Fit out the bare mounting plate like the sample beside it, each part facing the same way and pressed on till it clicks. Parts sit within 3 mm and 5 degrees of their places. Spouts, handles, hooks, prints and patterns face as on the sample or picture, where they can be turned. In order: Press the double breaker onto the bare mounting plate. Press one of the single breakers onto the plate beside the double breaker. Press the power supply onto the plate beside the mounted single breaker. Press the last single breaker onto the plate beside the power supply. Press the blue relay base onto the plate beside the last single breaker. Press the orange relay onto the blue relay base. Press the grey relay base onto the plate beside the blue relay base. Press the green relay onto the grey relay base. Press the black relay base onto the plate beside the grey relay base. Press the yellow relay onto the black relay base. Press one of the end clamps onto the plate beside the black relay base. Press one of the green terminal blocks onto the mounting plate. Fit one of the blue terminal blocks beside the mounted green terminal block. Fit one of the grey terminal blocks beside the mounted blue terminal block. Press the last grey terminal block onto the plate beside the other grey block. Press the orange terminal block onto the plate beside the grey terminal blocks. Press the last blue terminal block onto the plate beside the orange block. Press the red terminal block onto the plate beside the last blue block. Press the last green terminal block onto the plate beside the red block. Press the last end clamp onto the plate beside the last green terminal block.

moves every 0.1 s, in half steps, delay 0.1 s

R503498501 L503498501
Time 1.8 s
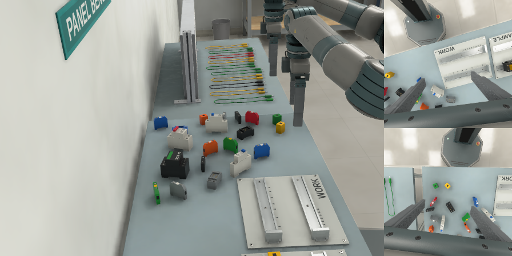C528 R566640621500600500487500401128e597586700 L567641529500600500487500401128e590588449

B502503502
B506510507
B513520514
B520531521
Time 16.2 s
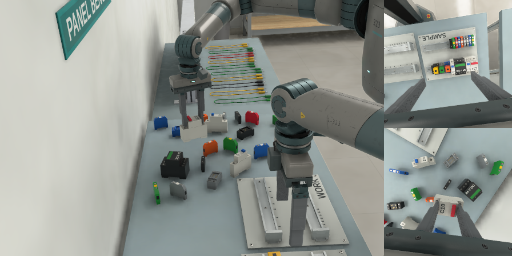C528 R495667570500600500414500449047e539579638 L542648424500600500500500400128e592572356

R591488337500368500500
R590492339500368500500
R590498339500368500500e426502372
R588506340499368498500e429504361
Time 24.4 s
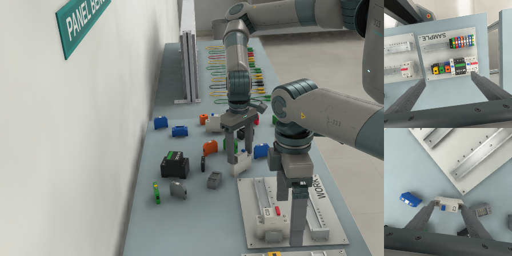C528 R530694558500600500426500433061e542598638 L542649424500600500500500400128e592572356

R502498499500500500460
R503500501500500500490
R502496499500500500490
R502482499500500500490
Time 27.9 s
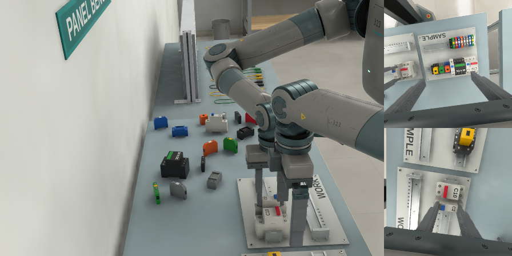C528 R544687488500600500400500500047e520612569 L542649424500600500500500400128e592572356

R501518491
R502518493
R501520497
R503524501499500503500
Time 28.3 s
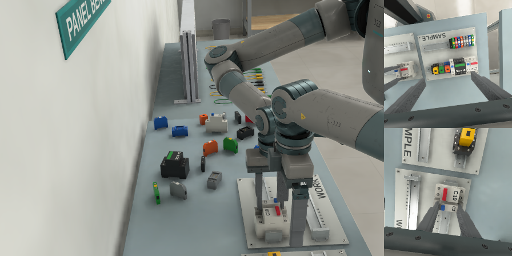C528 R544690486500600501400500500047e520614567 L542649424500600500500500400128e592572356

R503532501
R503542503
R501544504
R502540506
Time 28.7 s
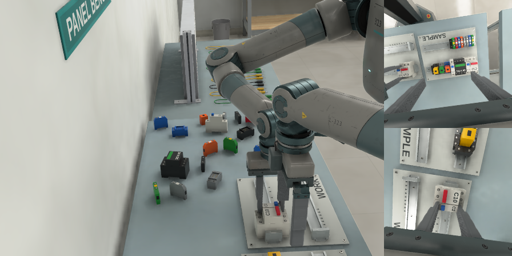C528 R544691486499600499400499499048e521615567 L542648424500600500500500400128e592572356

R502518506
R502502506
R502498506
hold
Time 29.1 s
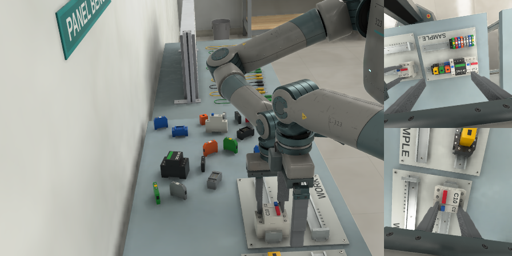C528 R544692486500600499400500500047e521616567 L542649424500600500500500400128e592572356

hold
hold
hold
hold
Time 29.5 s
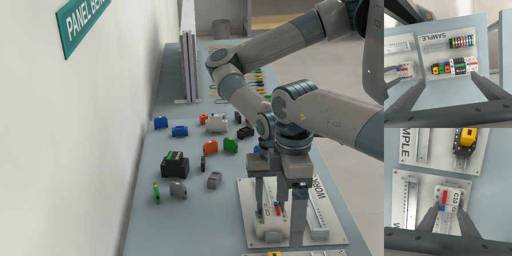C528 R544692486500600500400500500047e521616567 L542649424500600500500500400128e592572356

R502496506502500499528
R502494506
R501492504
R501490502
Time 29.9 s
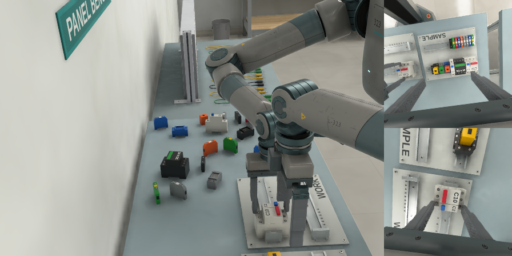C528 R544692486500600500400500500075e521615567 L542649424500600500500500400128e592572356

R503482501
R503470501
R503456503
R501446504498502501500
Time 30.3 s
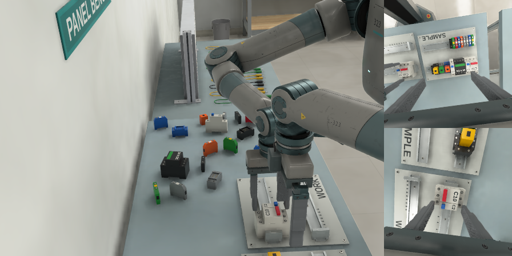C528 R544688486500600500400500500075e520613567 L542649424500600500500500400128e592572356

R493446513498512501500
R480452523500528500500
R458464547500558500500
R439476567500588500500
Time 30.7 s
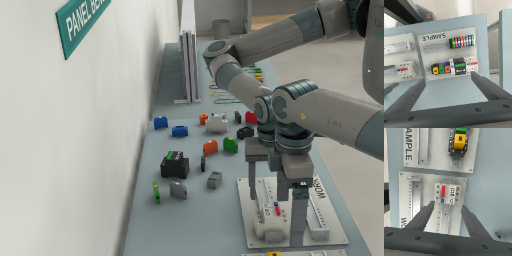C528 R541680489500600500401500513075e519609571 L542649424500600500500500400128e592572356

R423486587500610500500
R413494597500624500500e513504609
R408500600500628500500
R406504601500630500500
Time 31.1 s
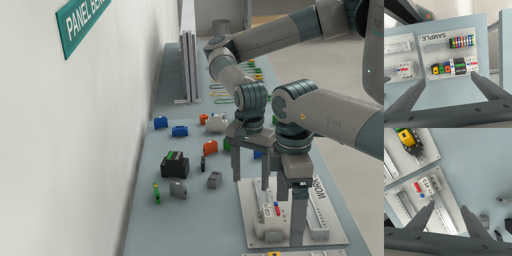C528 R528679503500600500428500570075e521610588 L542649424500600500500500400128e592572356

R408506600501632502500
R408506600501632502500
R409506602501632502500
R407508603501632502500
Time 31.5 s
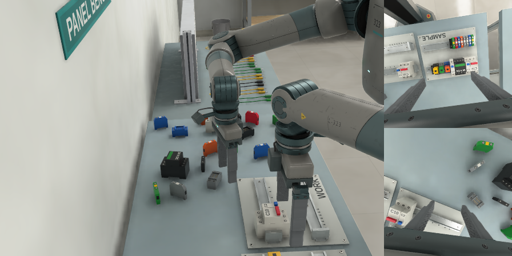C528 R513680519500600500493500600075e525612603 L542649424500600500500500400128e592572356

R407508603500632500500e527502567
R408508600500630500500
R408508600500630500500
R408508600501630502500
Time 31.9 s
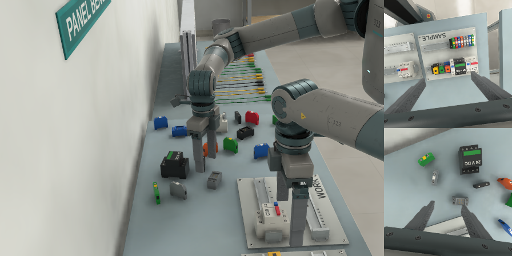C528 R498681535501600500562500579075e530612614 L542649424500600500500500400128e592572356

R407506598501632502500
R407508598501630502500
R412508595501624502500
R420508586501612502500
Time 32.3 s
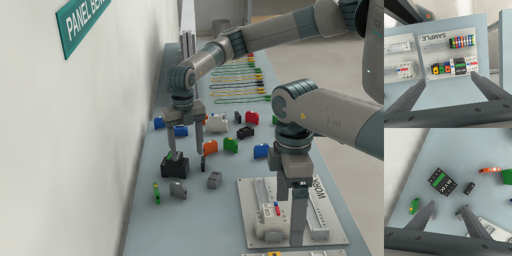C528 R483683551500600500598500518075e534613619 L542649424500600500500500400128e592572356

R443508564501584502500
R463508543501556502500
R484506522501528502500
hold
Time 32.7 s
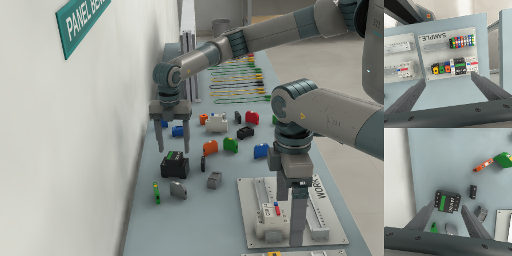C528 R475684559500600500598500479075e535614620 L542649424500600500500500400128e592572356

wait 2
R502498499500500500500
hold
R502504499
R501516497
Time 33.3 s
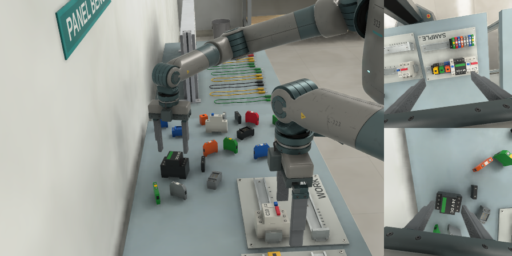C528 R474685559500600500597500478075e535614620 L542649424500600500500500400128e592572356

R501530497500498500500
R503540497
R504540499
R504534499
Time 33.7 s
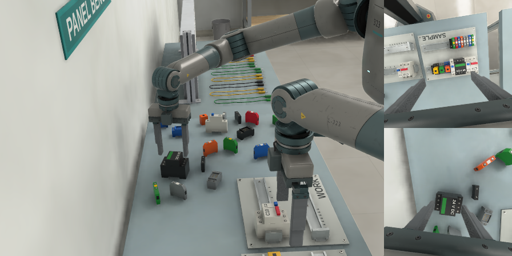C528 R474689559500600500598500478075e535616619 L542649424500600500500500400128e592572356

R502522499
R502512499
hold
hold
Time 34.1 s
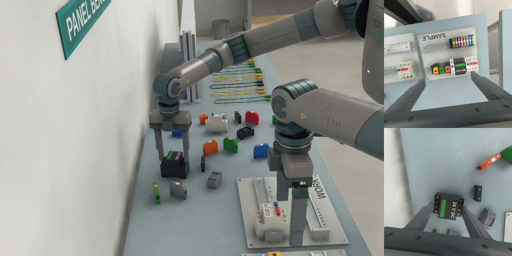C528 R474693559500600500598500478075e535618619 L542649424500600500500500400128e592572356

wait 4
R502498499
hold
hold
R502498499500500500460
R502498499500500500460
R502498499500500500460
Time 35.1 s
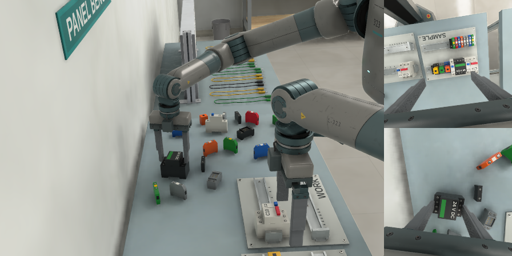C528 R474694559500600500598500478049e535618618 L542649424500600500500500400128e592572356

R503498501500500500490
R502486499500500500490
R504464499500498500490
R512438490500484500500e489468504
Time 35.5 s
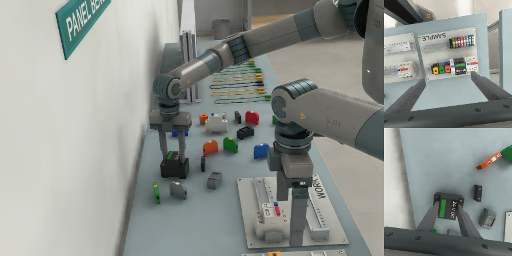C528 R475693559500600500598500478047e535618619 L542649424500600500500500400128e592572356

R528418476500462500500
R551412457500434500500
R572418437500406500500
R586428427500386500500
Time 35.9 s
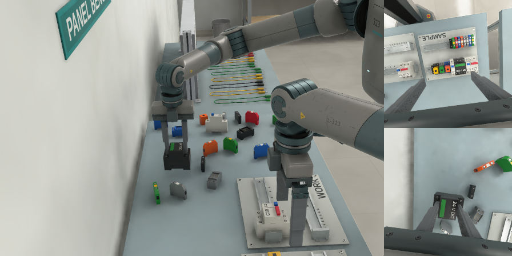C528 R480680553499600500600501508047e534612620 L542649424500600500500500400128e592572356

R592442419500374500500
R596454417499370498500
R597462415501368497500
R597466415501368497500
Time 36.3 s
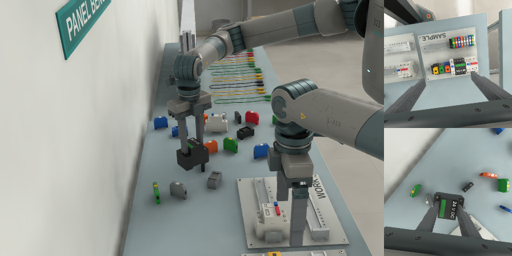C528 R495672540500600500571500571047e531608617 L542649424500600500500500400128e592572356

R597470415500368500500e470482451
R597470417500368500500
R597474417499368498500
R597474417499368498500
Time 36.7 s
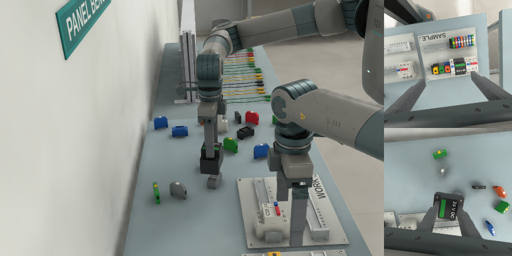C528 R508668528499600500514500599047e527606612 L542649424500600500500500400128e592572356

R597476417499370498500
R597478417499370498500
R597482417499370498500
R596492417500370500500e474490405
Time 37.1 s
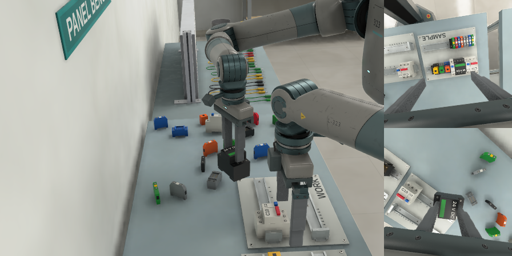C528 R525665512500600500437500578047e521604596 L542649424500600500500500400128e592572356

R596504417500370500500e478494402
R588524426500380500500e486506408
R576548436499396498500e496524420
R555568455499424498500e505538442
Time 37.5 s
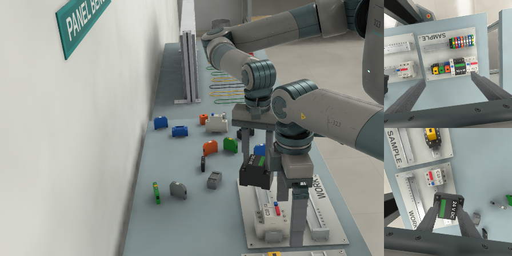C528 R539668499499600501402499520047e518604581 L542649424500600500500500400128e592572356

R536582474499454498500e511548469
R518586490e515550489
R506582498498492501500
R504564501
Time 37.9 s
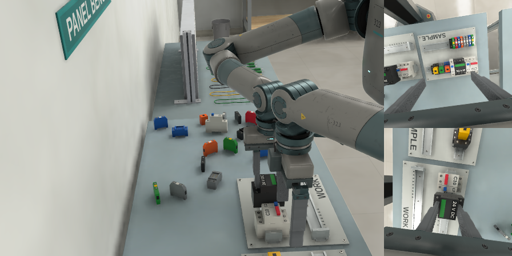C528 R543680496500600501400500501047e519610577 L542649424500600500500500400128e592572356

R503538501
hold
hold
R501498504
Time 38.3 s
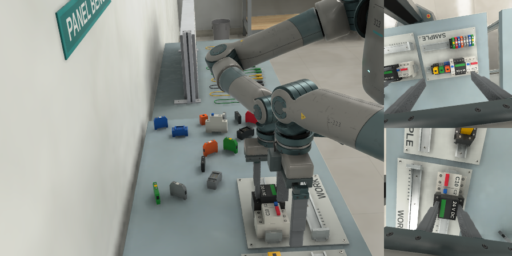C528 R543687495500600500400500500047e521615577 L542649424500600500500500400128e592572356

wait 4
R501496504
hold
hold
R504504499
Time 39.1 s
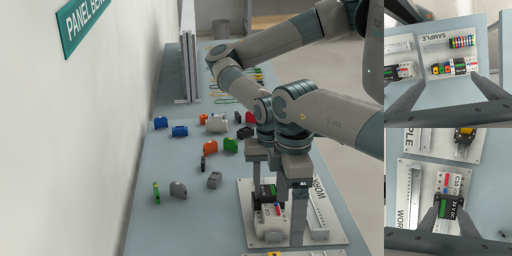C528 R543687496500600500400500500047e521615578 L542649424500600500500500400128e592572356

R505512494
R504518492
R503518495
R501520497
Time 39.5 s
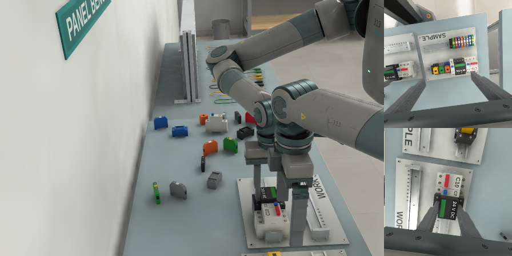C528 R544689495500600500400500500047e522617576 L542649424500600500500500400128e592572356

R503524501
R503532501
R501538504
R501540504
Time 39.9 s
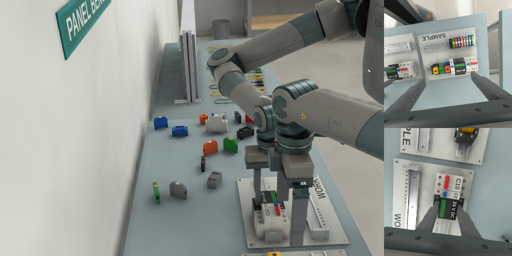C528 R544691494500600500400500500047e522618576 L542648424500600500500500400128e592572356

R501538504
R501522504
R501506504
R501502504
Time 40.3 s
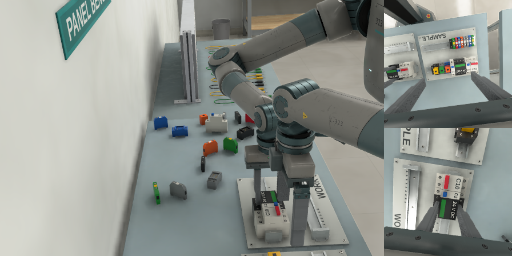C528 R544691494500600500400500500047e522618576 L542649424500600500500500400128e592572356

hold
hold
hold
hold
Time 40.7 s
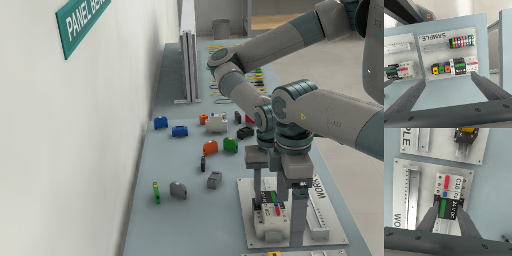C528 R544691494500600500400500500047e522618576 L542649424500600500500500400128e592572356

hold
R501502504500500500528
R501500504
R501498504
R503490503
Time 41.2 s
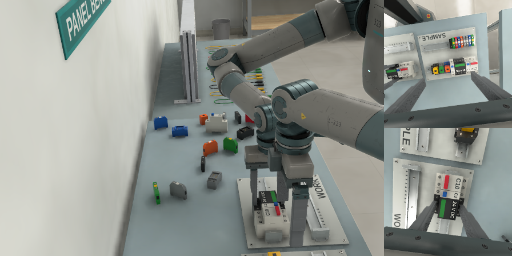C528 R543692494500600500400500500075e522618576 L542649424500600500500500400128e592572356

R503470501
R503450501
R501442504
R499444509500506500500
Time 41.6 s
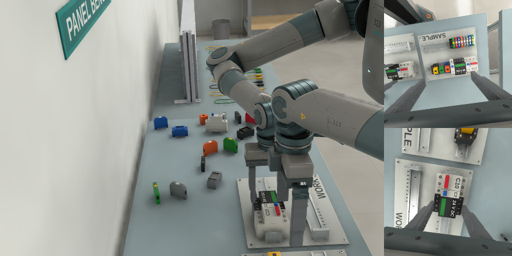C528 R544687494500600500400500500075e521615576 L542649424500600500500500400128e592572356

R496460533500522500500
R488472562500544500500
R477484608500572500500
R469492642500596500500
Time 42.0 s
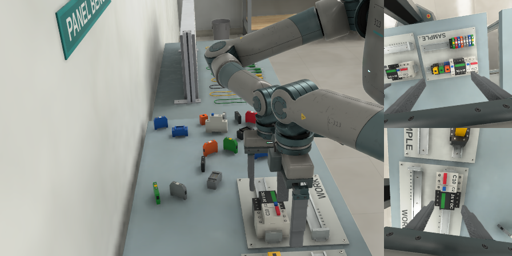C528 R542681500500600500401500514075e521613585 L542649424500600500500500400128e592572356

R464496666500612500500e547498676
R463498675500620500500e562494684
R462498678500624500500e576486680
R464500677502624499500e588482678
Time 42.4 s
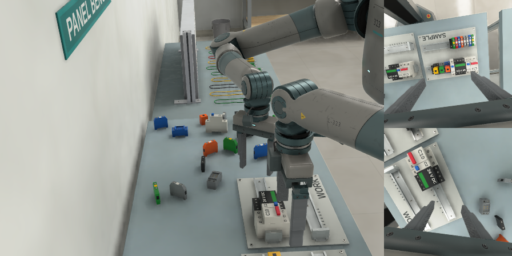C528 R536680525500600499427500568075e531613614 L542649424500600500500500400128e592572356

R464500677502624499500e597472669
R464500677502624499500
R462500678502624499500
R462500678502624499500
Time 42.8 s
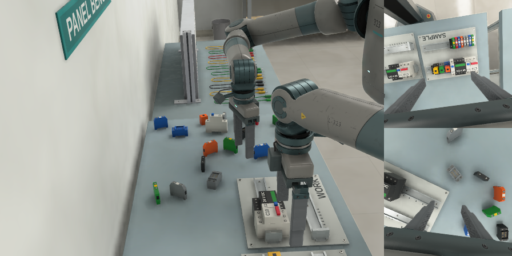C528 R530680553500600500487500599075e547608640 L542649424500600500500500400128e592572356

R462500678501624502500
R462500678503624501500
R462500678503624501500
R461500676502624499500
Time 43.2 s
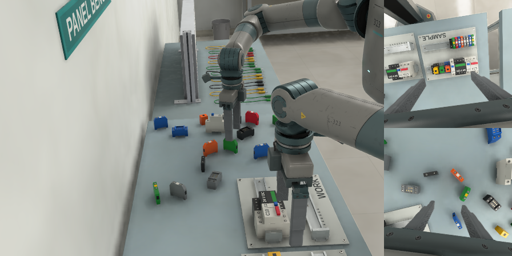C528 R524680582500600500554500584075e566600658 L542648424500600500500500400128e592572356

R461500676501624502500e585442557
R462502673501622502500e576444547
R464504666501616502500
R468506651501606502500
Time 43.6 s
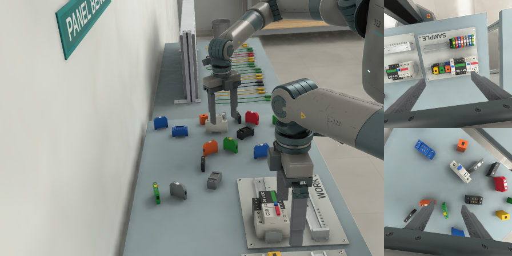C528 R518681610500600500595500531075e580591667 L542649424500600500500500400128e592572356

R475508615502580499500
R484508574503552501500
R493506538502526499500
hold
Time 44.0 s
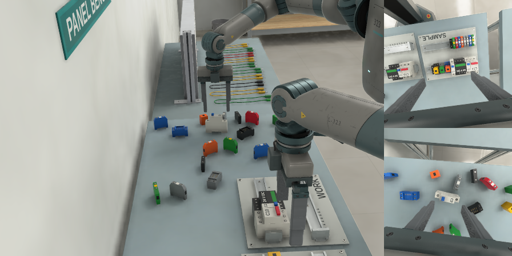C528 R514683628500600500599499488075e584588669 L542648424500600500500500400128e592572356

hold
hold
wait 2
R503498495
R504496492
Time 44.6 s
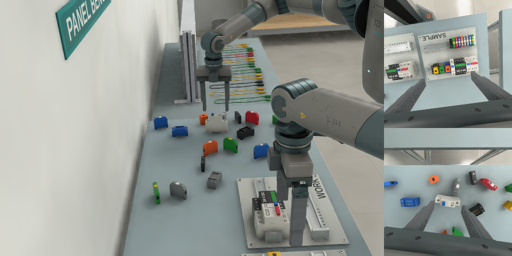C528 R514683630501600500599499485075e584588669 L542648424500600500500500400128e592572356

hold
hold
hold
R502498499
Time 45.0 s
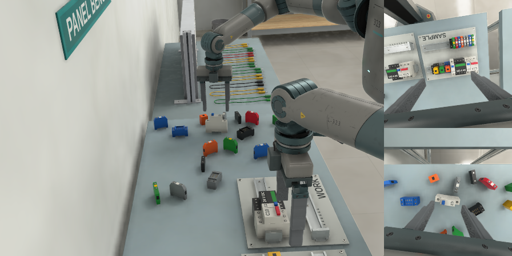C528 R514683629500600500599500485075e584588669 L542649424500600500500500400128e592572356

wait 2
R501510497
R499524498501500502500
R499540498
R500550500
R502548499
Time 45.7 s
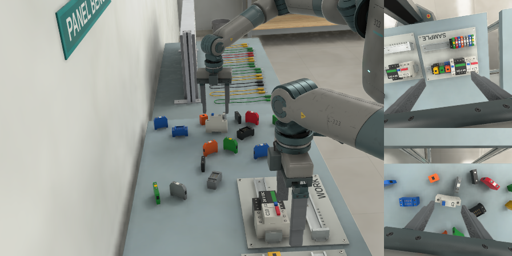C528 R513687629500600500599500485075e583590668 L542649424500600500500500400128e592572356

R502540499
R502524499
hold
R502502499
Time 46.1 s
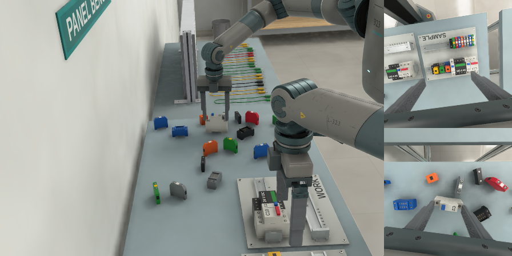C528 R513693629500600500599500485075e582592667 L542649424500600500500500400128e592572356

hold
hold
R502498499500500500460
R502498499500500500460
R502498499500500500460
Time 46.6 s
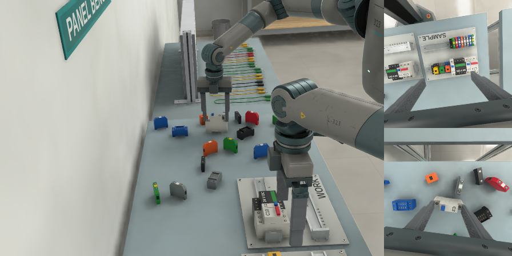C528 R513694629500600500599500485061e582593667 L542649424500600500500500400128e592572356

R502498499500500500490
R502492499500500500490
R502474499500500500490
R503452495500496500500
R507430481501486502500
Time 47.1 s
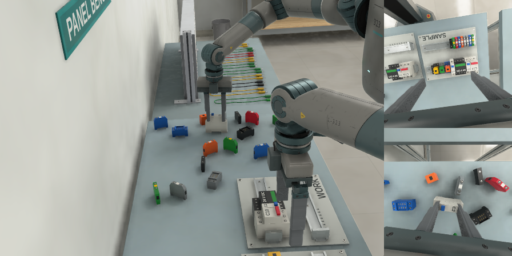C528 R513692629500600500599500485047e582592668 L542649424500600500500500400128e592572356

R515420453500468500500
R523420415500436500500
R531426379500408500500
R539442351500386500500
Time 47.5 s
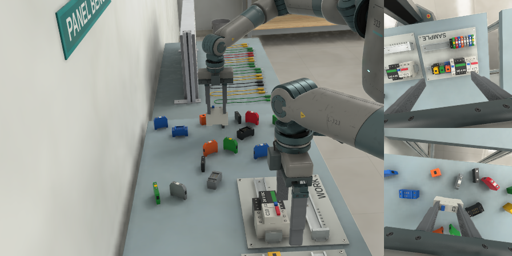C528 R515681621500600500600500506047e582590668 L542648424500600500500500400128e592572356

R542456336500376500500e432530465
R545472331500372500500e415538451
R545484331499370498500e403546438
R547496330499368498500e395552426
